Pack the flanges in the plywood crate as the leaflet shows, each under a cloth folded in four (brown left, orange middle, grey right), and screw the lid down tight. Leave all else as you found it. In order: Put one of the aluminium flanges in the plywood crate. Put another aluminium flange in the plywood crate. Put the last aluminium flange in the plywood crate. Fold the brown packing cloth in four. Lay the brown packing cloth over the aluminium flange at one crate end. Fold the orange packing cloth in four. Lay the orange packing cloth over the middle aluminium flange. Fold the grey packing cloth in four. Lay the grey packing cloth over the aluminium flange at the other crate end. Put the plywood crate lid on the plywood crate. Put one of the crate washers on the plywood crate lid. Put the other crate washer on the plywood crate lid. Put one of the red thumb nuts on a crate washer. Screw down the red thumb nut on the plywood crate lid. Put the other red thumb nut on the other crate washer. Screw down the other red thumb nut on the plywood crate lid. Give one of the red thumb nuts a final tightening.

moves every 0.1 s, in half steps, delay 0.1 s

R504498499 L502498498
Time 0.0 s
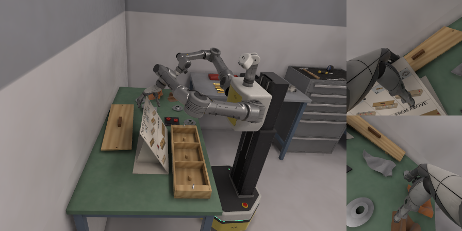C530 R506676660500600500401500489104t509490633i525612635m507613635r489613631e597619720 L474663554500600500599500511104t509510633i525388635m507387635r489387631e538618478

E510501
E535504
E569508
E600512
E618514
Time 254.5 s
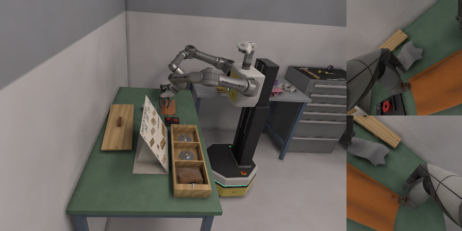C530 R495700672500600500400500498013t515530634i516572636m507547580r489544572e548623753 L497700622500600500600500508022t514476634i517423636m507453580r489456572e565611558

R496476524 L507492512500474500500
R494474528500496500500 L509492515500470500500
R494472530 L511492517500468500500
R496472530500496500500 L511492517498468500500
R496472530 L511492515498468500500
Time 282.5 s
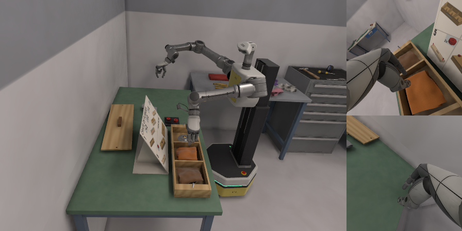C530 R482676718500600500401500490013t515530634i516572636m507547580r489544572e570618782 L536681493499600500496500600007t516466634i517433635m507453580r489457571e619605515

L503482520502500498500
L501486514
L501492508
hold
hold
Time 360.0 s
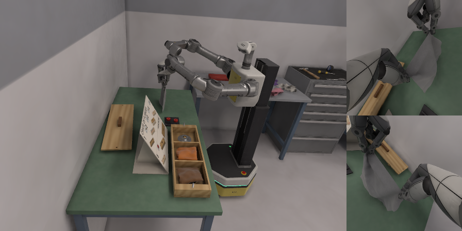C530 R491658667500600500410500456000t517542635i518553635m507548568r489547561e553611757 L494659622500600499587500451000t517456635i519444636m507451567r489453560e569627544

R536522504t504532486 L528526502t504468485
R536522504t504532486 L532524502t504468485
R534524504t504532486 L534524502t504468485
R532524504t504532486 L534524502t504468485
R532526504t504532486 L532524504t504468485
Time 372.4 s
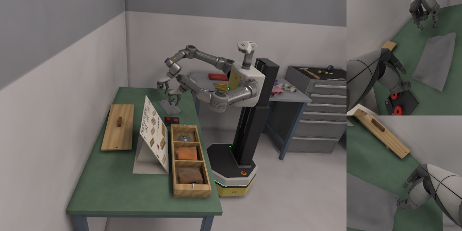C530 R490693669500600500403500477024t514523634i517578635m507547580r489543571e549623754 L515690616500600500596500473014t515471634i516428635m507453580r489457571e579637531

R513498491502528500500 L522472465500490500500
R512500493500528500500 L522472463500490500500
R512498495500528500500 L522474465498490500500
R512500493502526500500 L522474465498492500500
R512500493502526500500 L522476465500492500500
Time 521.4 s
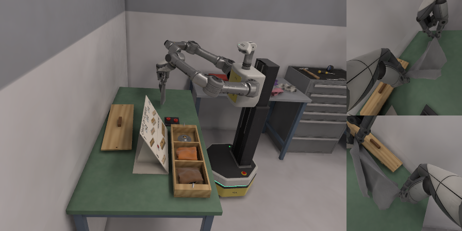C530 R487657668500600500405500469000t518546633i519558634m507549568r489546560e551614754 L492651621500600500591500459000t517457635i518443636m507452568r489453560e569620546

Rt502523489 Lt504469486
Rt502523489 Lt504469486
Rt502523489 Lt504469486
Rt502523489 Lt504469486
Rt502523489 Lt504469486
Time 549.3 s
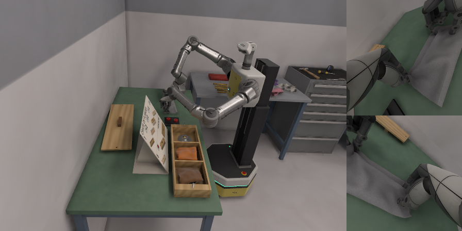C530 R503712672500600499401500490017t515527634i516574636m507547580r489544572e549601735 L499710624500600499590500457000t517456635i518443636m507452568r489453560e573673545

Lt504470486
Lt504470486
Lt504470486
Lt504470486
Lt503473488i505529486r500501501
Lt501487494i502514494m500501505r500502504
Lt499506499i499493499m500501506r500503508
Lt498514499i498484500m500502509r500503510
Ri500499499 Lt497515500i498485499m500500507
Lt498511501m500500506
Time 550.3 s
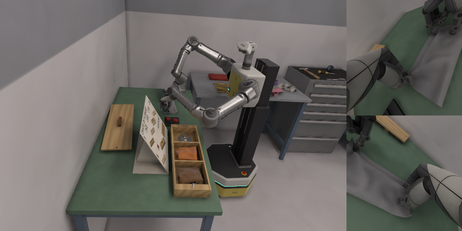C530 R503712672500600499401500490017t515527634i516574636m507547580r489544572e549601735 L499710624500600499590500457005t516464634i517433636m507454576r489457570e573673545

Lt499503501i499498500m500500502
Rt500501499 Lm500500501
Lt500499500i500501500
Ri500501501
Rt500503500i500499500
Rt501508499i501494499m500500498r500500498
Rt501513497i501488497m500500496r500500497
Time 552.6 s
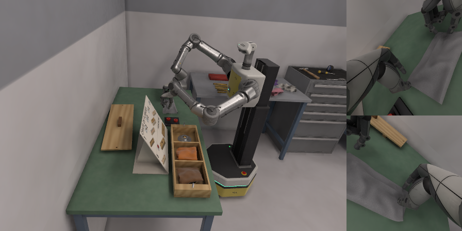C530 R501701672500600500401500489016t515528634i517573635m506547580r489543571e553595737 L501700623500600500592500460014t515471634i516428635m507453580r489457571e573667542

R490464499 L517466489500492498500
R490468499 L515472491500494498500
R492476499 L511478493500494500500
R496486500 L508486495
hold
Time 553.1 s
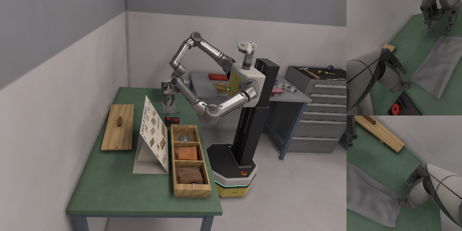C530 R498694671500600500401500489016t515528634i517573635m507547580r489543571e555592738 L504693620500600500594500467014t515471634i516428635m507453580r489457571e573664540

R502496500
hold
hold
R504500498500506500500t499496500i499504500 L509492493500496500500
R504500496500512500500t499492500i500508500e495496480 L517486483500494500500
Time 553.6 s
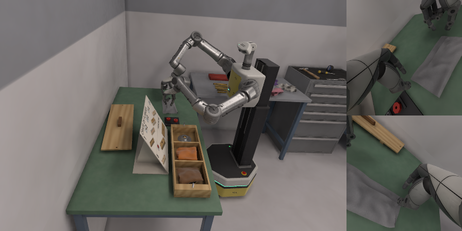C530 R498693671500600500400500490017t515527634i516574635m507547580r489543571e555592738 L505692619500600500595500468014t515471634i516428635m507453580r489457571e574664540

R505498492500518500500t499490500i500511500 L526478468500490500500
R505496488500524500500t498490500i500511500 L533470458500488500500
R507496484500526500500 L538466453500486500500
R507498486500528500500 L538466453498486500500
R507500486502530500500 L538468453498486500500
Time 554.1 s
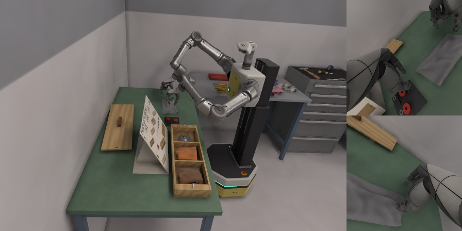C530 R499693668500600500401500512036t513515634i516588635m507547580r489543571e553591729 L513685608500600500598500479014t515471634i516428635m507453580r489457571e580659530

R507500486502530500500 L535468454500486498500e526486474
R509502485500532500500 L531474458500490498500
R511504485500534500500 L527480462498492500500
R511506485500534500500 L525484464498494500500
R509508483500534500500 L523484466500494498500
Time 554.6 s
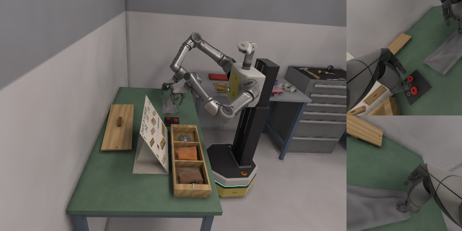C530 R501694664500600500409500542037t513514634i516588635m507547580r489543571e551591718 L521679596499600500599501488014t515471634i516428635m507453580r489457571e589655522

R509508483500534500500 L522484468500494498500
R511508485502534500500e494514449 L522486468500494500500
R511506485502534500500e494514449 L522486468498494500500
R511506483500534500500 L522486468498494500500
R509508485500534500500 L522484468500494500500
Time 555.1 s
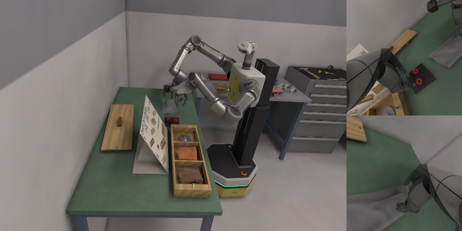C530 R503697659500600500427500569037t513514634i516588635m507547580r489543571e550595706 L526675587500600500600500494014t515471634i516428635m507453580r489457571e597651516

R509508487500534500500 L523486466500494498500
R509508487500534500500 L525488462500494498500
R509512489500534500500 L527488456500494500500
R509514491500534500500 L530490448500492500500
R509514493500534500500 L532490442500490500500
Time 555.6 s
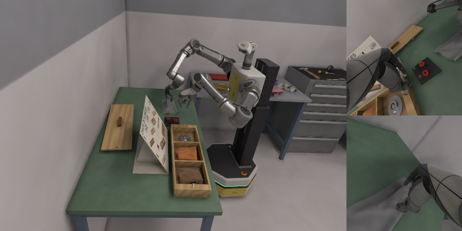C530 R505700655500600500453500588037t513514634i516588635m507547580r489543571e548601697 L533673575500600500600500500014t515471634i516428635m507453580r489457571e610647509

R509516493500534500500 L532490440498490500500e562484474
R509518493500534500500 L532492440498490500500e564484479
R507516492500532500500 L532492442500490500500
R506514494500530500500 L530492446500492500500
R506512496500524500500 L525494458500494498500
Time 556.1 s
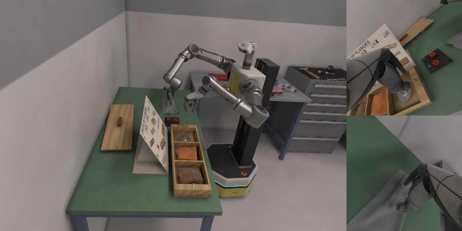C530 R506704652500600500482500598037t513514634i516588635m507547580r489543571e546609691 L541671558499600500600501509014t515471634i516428635m507453580r489457571e629640503

R504508498500516500500 L516494471500496498500
L509496487
hold
hold
hold
hold
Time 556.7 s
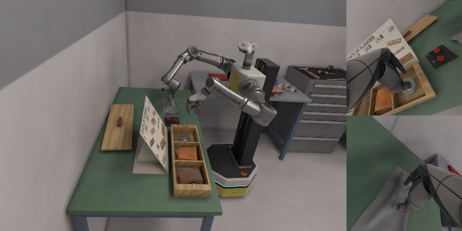C530 R507706652500600500489500599037t513514634i516588635m507547580r489543571e545611690 L543670554500600500599500511014t515471634i516428635m507453580r489457571e634638502

hold
R502498504
hold
R502498504
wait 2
R502502502500502500500
R500504502
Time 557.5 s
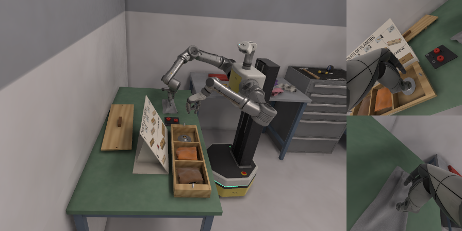C530 R507706652500600500489500599037t513514634i516588635m507547580r489543571e545611690 L543670554500600500599500511014t515471634i516428635m507453580r489457571e634638502

R500510502500504502500
R500512502500504502500
R500514502500504500500
R500516502498504500500
R502516502
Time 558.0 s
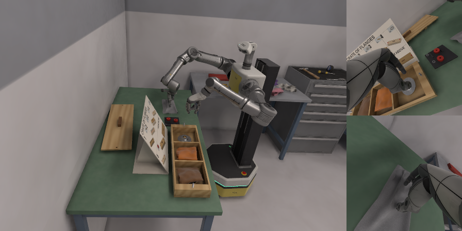C530 R506709652500600500493500600037t513514634i516588635m507547580r489543571e544615689 L543670554500600500599500511014t515471634i516428635m507453580r489457571e634638502

R502514502
R502510502
R502506500
R502504502
hold
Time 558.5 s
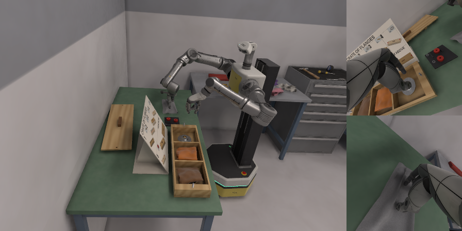C530 R506712652500600500494500600037t513514634i516588635m507547580r489543571e544616689 L543670554500600500599500511014t515471634i516428635m507453580r489457571e634638502

R502500502
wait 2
R502502502i500499500
R502506502
hold
R502506502i500499501
Rt500500501
R502508502t500499500i500498500
R502508502500500500500t500504500i501494500m500500499r500500499
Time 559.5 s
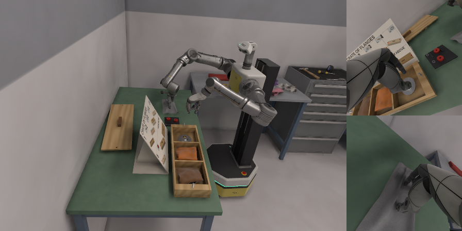C530 R506712652500600500494500600037t513514634i516588636m507547580r489543571e544617689 L543670554500600500599500511014t515471634i516428635m507453580r489457571e634638503

Rt500509499i501490499m500500496r500500497
Rt500512499i501487499
Rt501510499i501490499m500500497r500500497
Rt500506500m500500497r500500497
Rt500503500i500498500m500500497r500500497
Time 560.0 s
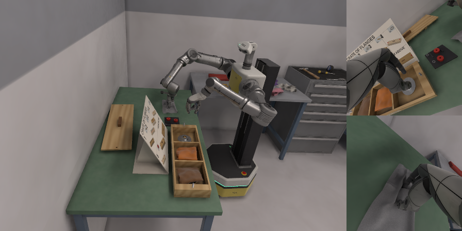C530 R506712652500600500494500600023t514522633i517576635m507547576r489544567e544617689 L543670554500600500599500511014t515471634i516428635m507453580r489457571e634638503

Rt500502500m500500497r500500497
Rr500501498
Rt500503500i500498500m500500501r500501500
Rt501510499i501491499m500500501
Rt501518496i502484496m500501499r500501500
Rt501522495i502481495m500500497r500501498
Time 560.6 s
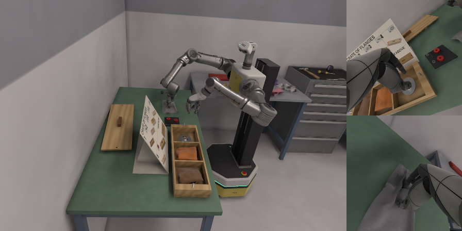C530 R506712652500600500494500600016t515527633i517571634m507547574r489545565e544617689 L543670554500600500599500511014t515471634i516428635m507453580r489457571e634638503

R502508504t501518495i502485495m500500497r500501497
Rt500511497i501491497m500500497
Rt500509498i501492498r500501497
R502506502t500509498i501492498m500501498
Rt500510498i501491498m500501498
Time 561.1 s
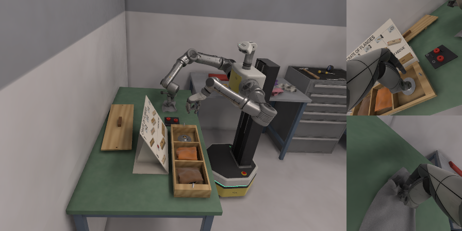C530 R506713652500600500494500600000t517541630i519558631m507548569r489546561e544617689 L543670554500600500599500511014t515471634i516428635m507453580r489457571e634638503

R502508502t500510497i501490497
Rt500510497
Rt500512496i502489496
Rt500512496
Rt500513496i502488496
Rt501513495i502487495
Rt501513495
R504508502t501514495i502486495
Rt501514495
Rt501514495
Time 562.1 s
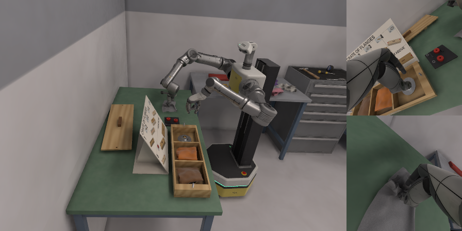C530 R506713652499600500494500600000t517541632i518558633m507548568r489546560e544617689 L543670554500600500599500511014t515471634i516428635m507453580r489457571e634638503

Rt501516495i502486494
Rt501516494
R502508502t501516494i503485494
Rt501516494
Rt501516494
Rt501516494
Rt501517494
Rt501517494
R502498502t501518493i501483492
Rt501519493i501482492
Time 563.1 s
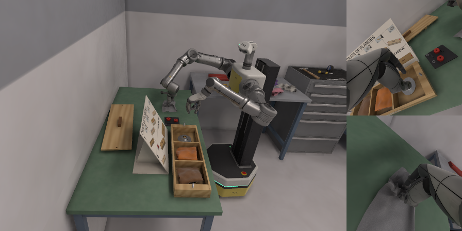C530 R506712652500600500494500600000t517542632i520558633m507548568r489546560e544617689 L543670554500600500599500511014t515471634i516428635m507453580r489457571e634638503

R502494504t502519492
R502480504t502520492i502481491
R502468502t502520492
R502460502t502520492
R502456502t502520492i503481491
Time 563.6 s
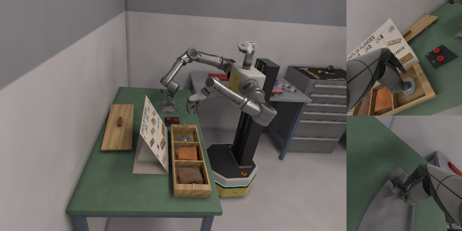C530 R506708652500600500494500600000t517541633i518557634m507548568r489546560e545613690 L543670554500600500599500511014t515471634i516428635m507453580r489457571e634638502

R502456502t502521491
R502456502t502521491
R502458502t502521491
R502458502t502521491
R502458502t502521491
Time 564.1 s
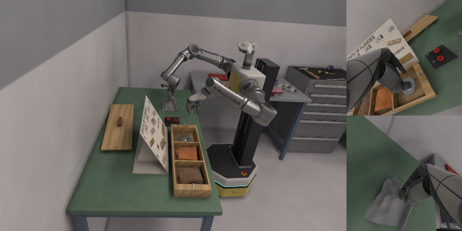C530 R506697652500600500494500600000t517541633i518557634m507548568r489546560e547606692 L543670554500600500599500511014t515471634i516428635m507453580r489457571e634638502

R502458502t502521491
R502458502t502521491
R502458502t502521491
R504458502t502521491
R502458502t502521491
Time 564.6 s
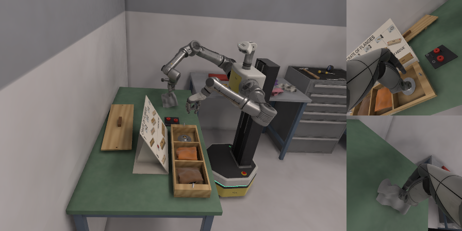C530 R506686652500600500494500600000t517541633i518557634m507548568r489546560e549600694 L543670554500600500599500511014t515471634i516428635m507453580r489457571e634638502

R502460502t502521491
R502464502t502521491
R502470502t502521491
R502478504t502521491
R502488504t502521491
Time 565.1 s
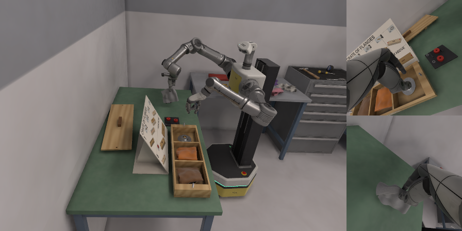C530 R506676652500600500494500600000t517541633i518557634m507548568r489546560e551596694 L543670554500600500599500511014t515471634i516428635m507453580r489457571e634638502

Rt502521491
Rt502521491
Rt502521491
Rt502521491
Rt502521491
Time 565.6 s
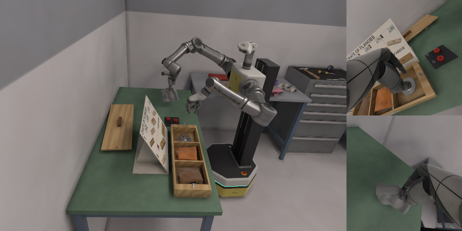C530 R506675652500600500494500600000t517541633i518557634m507548568r489546560e551596695 L543670554500600500599500511014t515471634i516428635m507453580r489457571e634638502

Rt502521491
Rt502521491
Rt502521491
Rt502521491
Rt502521491
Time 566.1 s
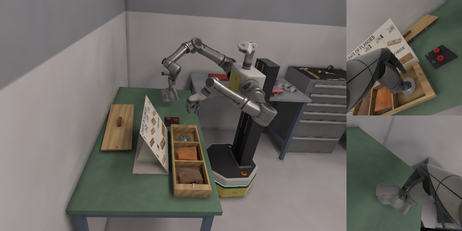C530 R506676652500600500494500600000t517541633i518557634m507548568r489546560e551596695 L543670554500600500599500511014t515471634i516428635m507453580r489457571e634638502

Rt502521491
Rt502521491
Rt502521491
Rt502521491
Rt502521491
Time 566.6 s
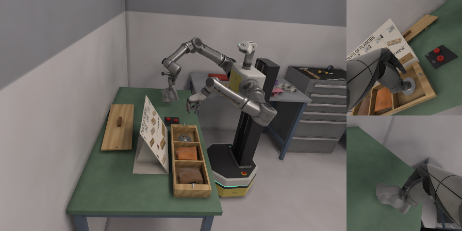C530 R506676652500600500494500600000t517541633i518557634m507548568r489546560e551596695 L543670554500600500599500511014t515471634i516428635m507453580r489457571e634638502

Rt502521491
Rt502521491
Rt502521491
Rt502521491
Rt502521491
Rt502521491
Rt502521491
Rt502521491
Rt502521491
Rt502521491
Rt502521491
Rt502521491
Rt502521491
Rt502521491
Rt502521491
Rt502521491
Rt502521491
Rt502521491
Rt502521491
Rt502521491
Rt502521491
Rt502521491
Rt502521491
Rt502521491
R504498500500496500500t502521491e503498490 L502498500
R508494495500492500500t502521491 L504496498498498502500
R515490489500488500500t502521491 L505494492
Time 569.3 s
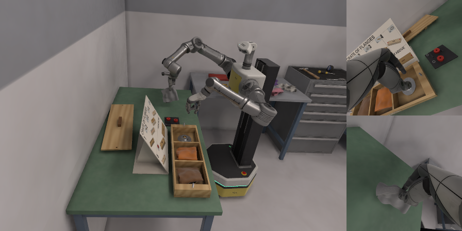C530 R506675651500600500491500600000t517541633i518557634m507548568r489546560e551594694 L543670554500600500599500511014t515471634i516428635m507453580r489457571e634637502

R521486485500482500500t502521491 L507492488500496500500
R523484482500478500500t502521491 L507492486
R526484478498476500500t502521491 L507492486500496500500
R528484478498476500500t502521492 L505492484
R526484480500474500500t502521492 L505492484500496500500
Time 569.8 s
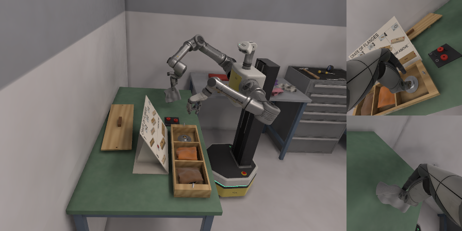C530 R512672646500600500471500596000t517541633i518558634m507548568r489546560e554589693 L544669550500600500599500514014t515471634i516428635m507453580r489457571e638634502

R528484476500474500500t502521491 L507492484500496500500
R530488476500476500500t502521491i504480491 L507492484498496502500
R532492476500476500500t502521491 L507494486
R534492474500474500500t502521492 L507494488500498500500
R534494474500474500500t502522492 L507494486
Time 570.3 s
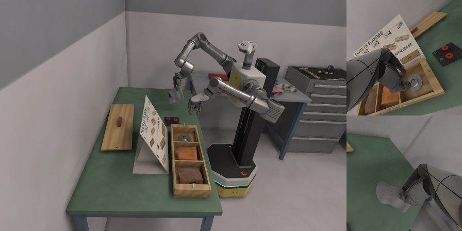C530 R520669638500600500449500586000t517542633i518558634m507548568r489546560e558585691 L545668545500600500599500517014t515471634i516428635m507453580r489457571e642631502

R536498473498476500500t502522491 L507492486500496500500
R536498475498476500500t502522491i504479490 L507492488
R534496474500476500500t502522491 L507492488
R536496473500476498500t502522491 L507494488500498500500
R536498473500474500500t502522491e513490485 L507494486500496500500
